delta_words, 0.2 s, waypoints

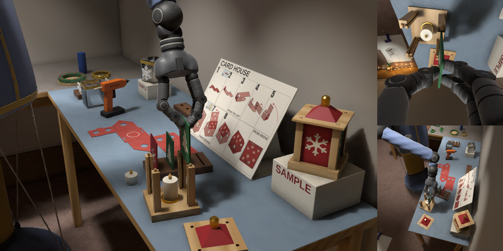R -15 402 982, 15 92 -36, 95 -3 31, 0, tips 0 -11 176, 15 11 178, -15 11 178. Base. Camera 644, 0 39 92, 100 1 0

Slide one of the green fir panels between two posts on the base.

R down 17 away 1 open 1t500511495i500492497m500491496 B499501500
